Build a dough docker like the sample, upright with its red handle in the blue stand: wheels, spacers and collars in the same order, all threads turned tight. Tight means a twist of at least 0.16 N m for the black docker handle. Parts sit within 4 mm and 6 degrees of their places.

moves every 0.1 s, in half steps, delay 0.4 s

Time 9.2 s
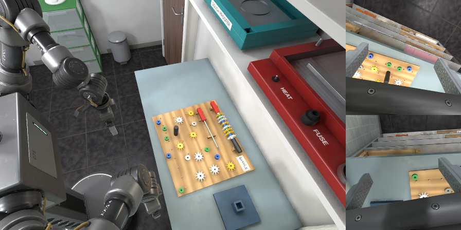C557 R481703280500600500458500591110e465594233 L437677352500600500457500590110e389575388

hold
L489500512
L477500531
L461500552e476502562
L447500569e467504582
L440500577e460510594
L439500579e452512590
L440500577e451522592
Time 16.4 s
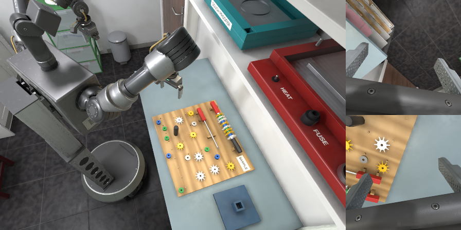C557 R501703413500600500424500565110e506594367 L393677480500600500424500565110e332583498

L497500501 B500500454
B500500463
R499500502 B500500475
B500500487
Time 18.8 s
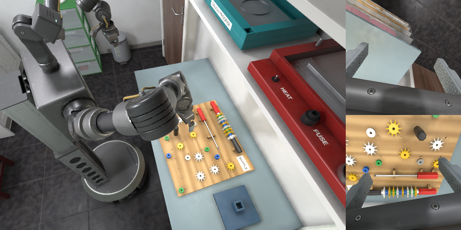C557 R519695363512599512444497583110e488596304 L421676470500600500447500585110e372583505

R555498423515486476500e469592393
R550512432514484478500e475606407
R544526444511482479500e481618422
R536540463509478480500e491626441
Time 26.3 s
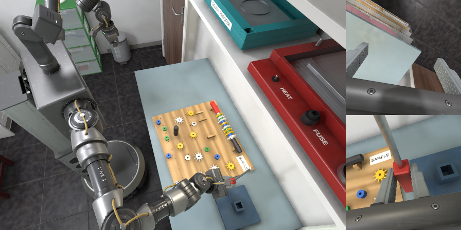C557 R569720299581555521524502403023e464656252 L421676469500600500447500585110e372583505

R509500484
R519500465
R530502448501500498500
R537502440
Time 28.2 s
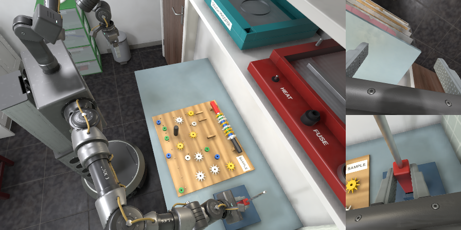C557 R580722280582553522526500404023e467657254 L422676469500600500447500585110e372583505

R499510502
R500512500
R500510500
R499510502
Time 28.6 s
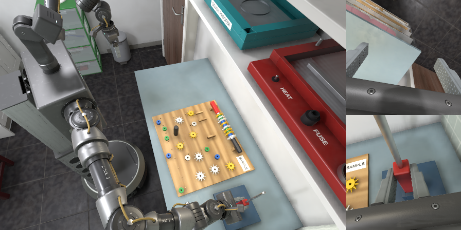C557 R580724280582553522526500404023e468657254 L422676469500600500447500585110e372583505

R499510502
R500510500
R500510500502500501500
R498512499
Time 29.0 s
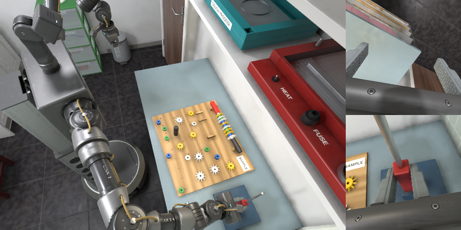C557 R580727280582553522527500404023e469658255 L422676469500600500447500585110e372583505

R497510501
R499510502
R499510502
R499510502
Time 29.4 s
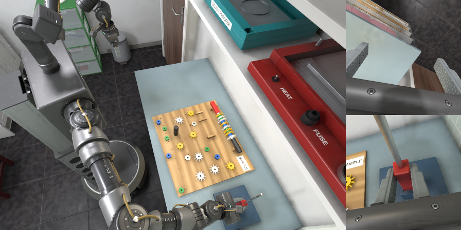C557 R580729280582553523526500404023e470658255 L422676469500600500447500585110e372583505

R499510502
R499512502
R500512500
R500510500
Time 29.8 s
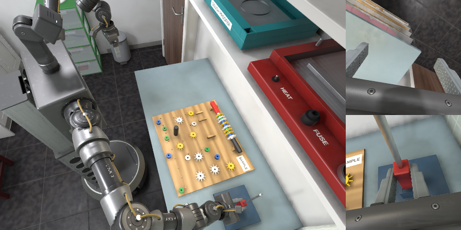C557 R580731280582553522526500404023e471658256 L422676469500600500447500585110e372583505

R499510502
R497510501
R500498500
R500498500
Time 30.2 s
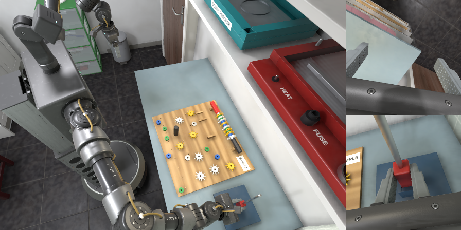C557 R580734280582553523526500404023e472659257 L422676469500600500447500585110e372583505

hold
hold
hold
hold
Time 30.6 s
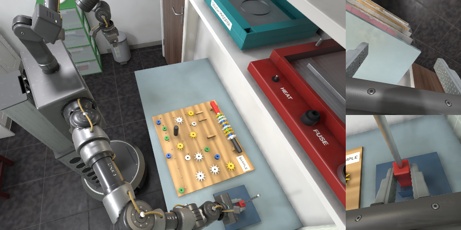C557 R580734280582553522526500404023e473659257 L422677469500600500447500585110e372583505

R499500502500500500519
hold
hold
hold
hold
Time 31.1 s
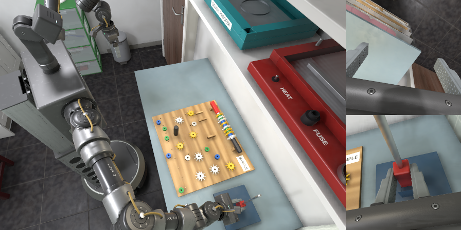C557 R580734280582553522526500404023e473659257 L421676469500600500447500585110e372583505

hold
R496498498
R482490495
R461482493
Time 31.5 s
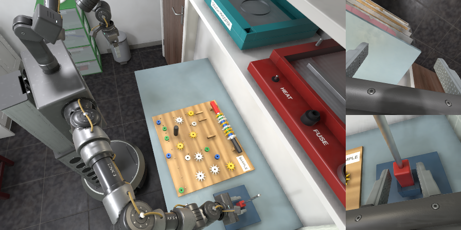C557 R580734280582553523526500404042e473659257 L421676469500600500447500585110e372583505

R432478495500498500500
R409480508500494500504
R411484543499484502500
R424488577495474504500
R436490597495468504500e476492489
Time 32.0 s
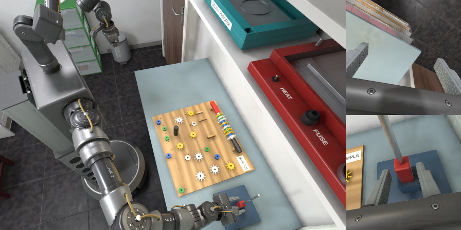C557 R574732279582553523526500404042e466656253 L422677469500600500447500585110e372583505

R438492603497466505500
R436490602497466505500
R433492598496468507500
R433490598496468507500
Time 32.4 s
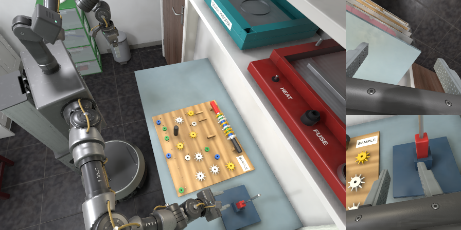C557 R559729287578555529536499407046e458652249 L421676469500600500447500585110e372583505

R435490599497468505500e504500502
R435492599497466505500e511506506
R434492601497466505500e517508507
R435500595496468507500
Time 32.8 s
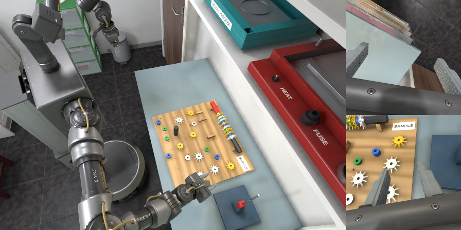C557 R544727310566559546558498419046e455650248 L421676469500600500447500585110e373582505

R439514588497472505500
R458552561498480504500
R479584530501490503500
R493586508
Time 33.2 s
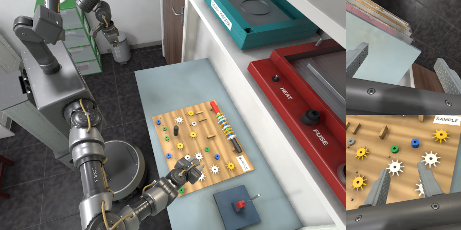C557 R532726328554562557574499432046e457651249 L422676469500600500447500585110e372583505

R498568499500498500500
R501536498
R498512499
hold
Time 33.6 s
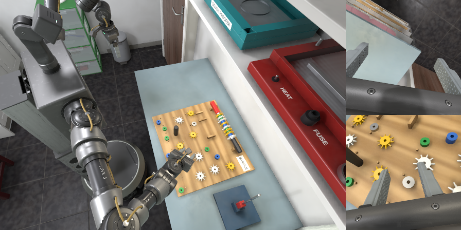C557 R523735341543564563583500444046e466655253 L421676470500600500447500585110e372583505

hold
hold
R503512504
R505524507
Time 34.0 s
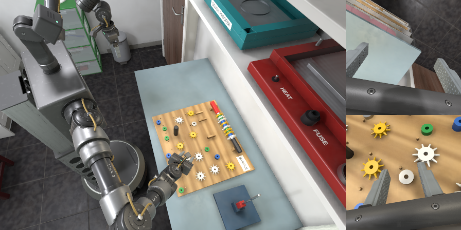C557 R523744341543564564583500444046e470658255 L422676469500600500447500585110e372583505

R505532507
R505532507
R503528504500502500500
R499522502
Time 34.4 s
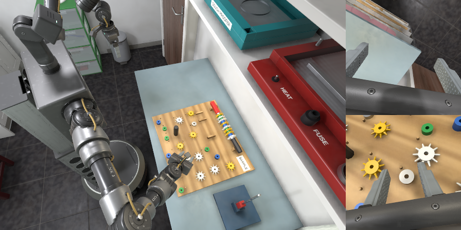C557 R523746342543564564583500444046e472659257 L421676469500600500447500585110e372583505

R498512499
hold
hold
R499500502500500500460
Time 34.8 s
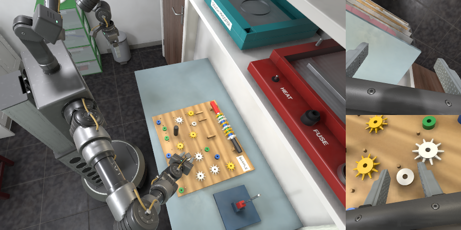C557 R524751343543564564583500444046e475661259 L422676469500600500447500585110e372583505

R500500500500500500460
R500500500500500500460
hold
R500496500
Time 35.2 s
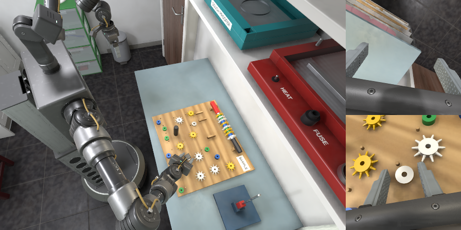C557 R524753343543564563583500444041e476662259 L421676469500600500447500585110e372583505

R500476500
R504452497
R516428479500506500500
R530414462501510498500
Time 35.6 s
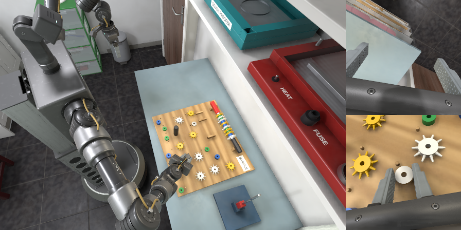C557 R524753343543564563583500444029e476662259 L421676469500600500447500585110e372583505

R540410447501514498500e439468465
R547414439501518498500
R551416435503520499500
R551416435501520498500
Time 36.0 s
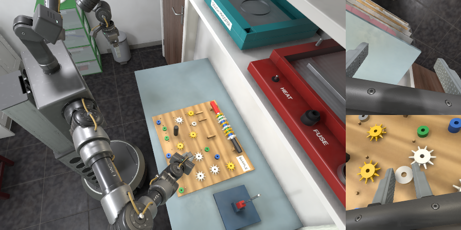C557 R527740339546564562580500441029e468656254 L422676470500600500447500585110e372583505

R550416436501518498500
R550414434502518496500
R549416435502518496500e474492493
R549416435501520498500e482496495
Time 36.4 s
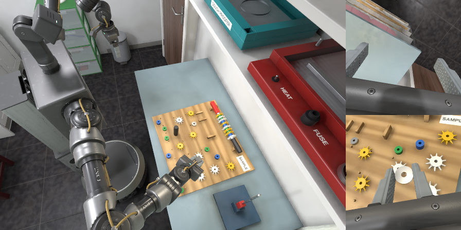C557 R536724327553563557573500432029e459652250 L421676469500600500447500585110e372583505

R550416436501520498500
R550416436501518498500
R549418435501518498500
R549416435501520498500
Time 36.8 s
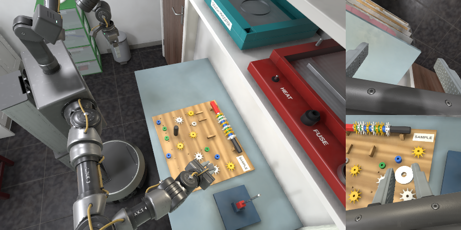C557 R547704312562561549562500421029e451648247 L421676469500600500447500585110e372583505

R549416435502520496500
R549420435501518498500
R551444430501514498500e530502512
R554472429501510498500e535510512
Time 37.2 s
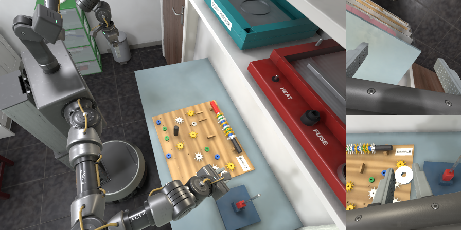C557 R556689300568560542552500415029e451647247 L422676469500600500447500585110e372583505

R548496437
R537508452
R522510471
R507502490
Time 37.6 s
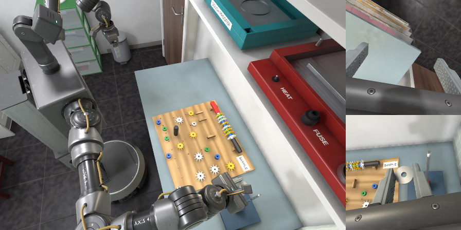C557 R568675284573559534542501409029e457647249 L421676470500600500447500585110e372583505

hold
hold
hold
R516500509
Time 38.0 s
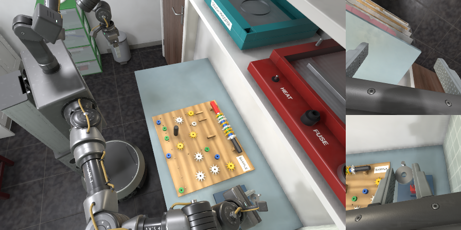C557 R573676277574559534541501409029e461647251 L422676469500600500447500585110e372583505

R530500516
R534504521
R530506516
R518504510
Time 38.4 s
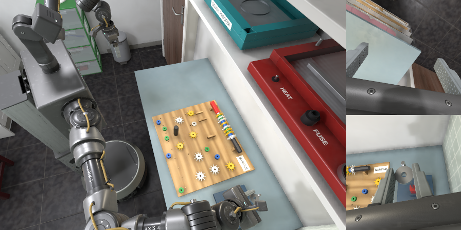C557 R574676277574559534541500409029e462647251 L421676469500600500447500585110e372583505

hold
hold
hold
hold
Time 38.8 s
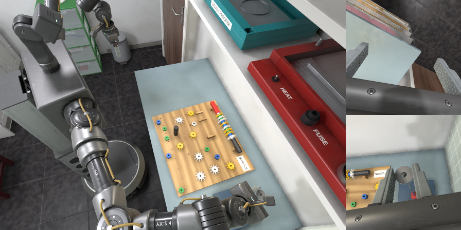C557 R580677281574559534541500409029e468649254 L422677470500600500447500585110e372583505

hold
R499500502
R497504501
R498508499
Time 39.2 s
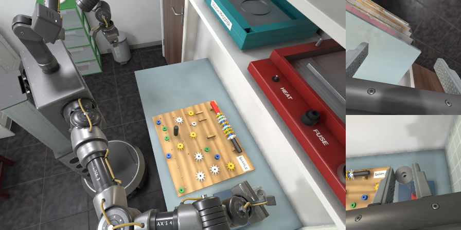C557 R580677280574559534541500409029e468649254 L421676469500600500447500585110e372583505

R498510499
R496510498
R496510500
R497510501
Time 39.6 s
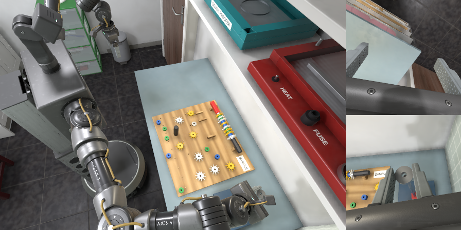C557 R580678281574559534541500409029e468649254 L421676469500600500447500585110e372583505

R498510499
R498510499
R498508499
R499504502
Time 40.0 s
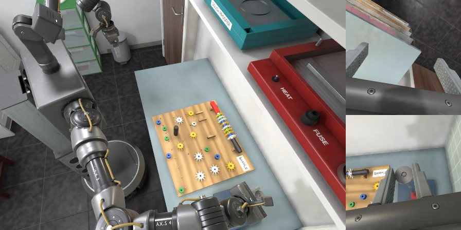C557 R579680280574559533541500409029e466649254 L422676469500600500447500585110e372583505

hold
hold
hold
R500518500496500507500
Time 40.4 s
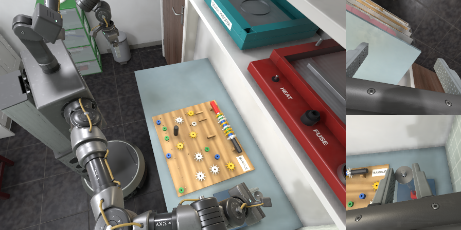C557 R579682280574559534541500409029e466649253 L422676469500600500447500585110e372583505

R500540500493500512500
R502562501494500511500
R504576500496502507500
R502592501
R500598500
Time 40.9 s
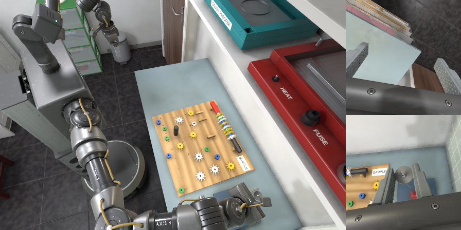C557 R579685280572561533541500409029e468649254 L421676469500600500447500585110e372583505

R500604500
R500602500
R502590501
R500574500
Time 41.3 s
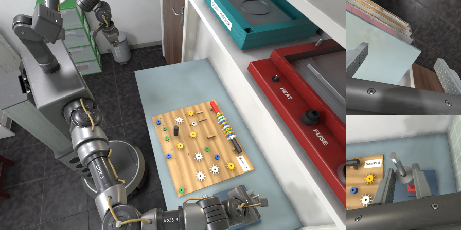C557 R580699281569565531541500409029e469650255 L422676469500600500447500585110e372583505

R500550500
R498530499500500500517
R498512499
hold
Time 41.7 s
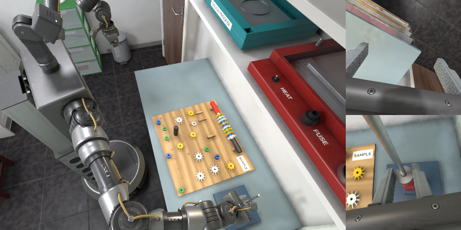C557 R580719281569565531541500409029e472653256 L422676469500600500447500585110e372583505

hold
R497496501
R488486496
R475474491
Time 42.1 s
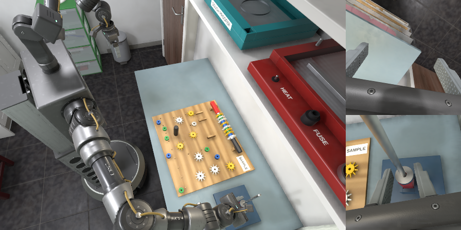C557 R580727280569565531541500409042e474655258 L422676469500600500447500585110e372583505

R447472485e452472472
R423480490
R426496524
R447510565500498500500
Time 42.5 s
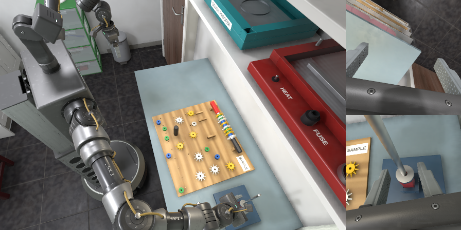C557 R579725280569565531541500409046e471653256 L422677469500600500447500585110e372583505

R480526592500496500500
R508536595500496500503
R528542595500494500500
R537542588500494500500
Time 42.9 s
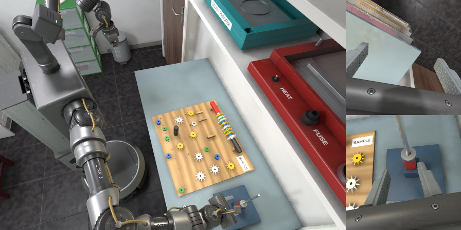C557 R565723282569565531541500409046e462648251 L421676469500600500447500585110e372583505

R538542586501494498500
R537542588501494498500
R538544589500494500500
R538542586500494500500
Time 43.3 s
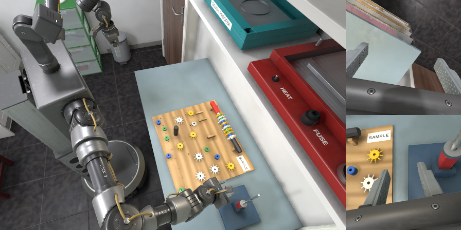C557 R567730301568565533544500410049e472654256 L422677470500600500447500585110e372583505

R534538575
R525528559500498500500
R513516534500498500500
hold
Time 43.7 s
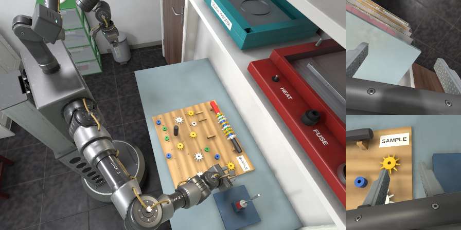C557 R574738317567565536547500412049e481662263 L421676469500600500447500585110e372583505

R500498500
hold
hold
R505518503500504500500
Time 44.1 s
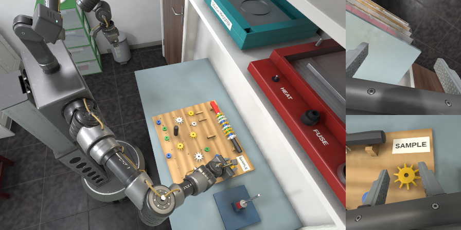C557 R580744330566565538549500413049e489669271 L422677470500600500447500585110e372583505

R511536506500508500500
R509540505
R506532501
hold
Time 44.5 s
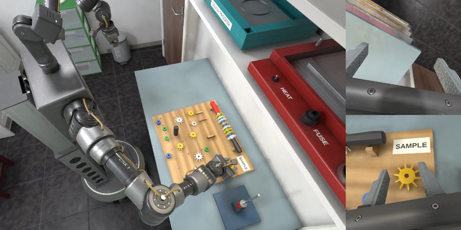C557 R580744330567565537549500413049e489670272 L421676469500600500447500585110e372583505

R498506499
hold
R499500502501500498460
R501498503501500498460
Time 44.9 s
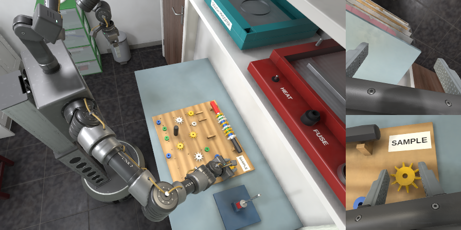C557 R582751330568565535546500411049e491673274 L422676470500600500447500585110e372583505

R499500502500500500460
hold
R500500500500500500466
hold
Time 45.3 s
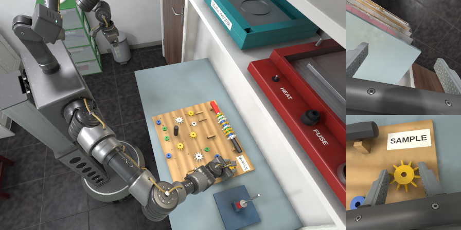C557 R582752330568564535546500411049e491674274 L421676469500600500447500585110e372583505

R500496500
R500478500
R499452497
R499424486500502500500
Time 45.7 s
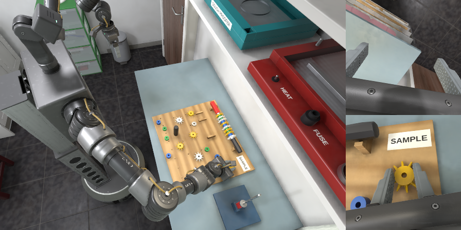C557 R582752330568564535546500411031e491674274 L421676469500600500447500585110e372583505

R498404474
R499396463501502498500
R498396458502502496500
R500398454
